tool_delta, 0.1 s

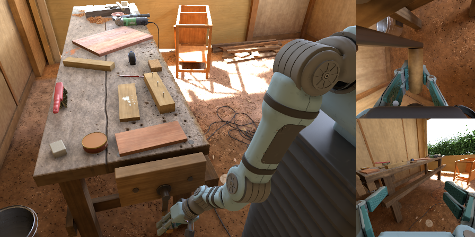R 649 619 874, -81 7 58, 58 11 81, 120. L -45 882 512, -59 81 2, 79 57 21, 24. Camera 1449, 0 60 80, 100 0 0

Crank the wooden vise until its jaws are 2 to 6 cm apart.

R500500500500500500500 L501501498500500500525
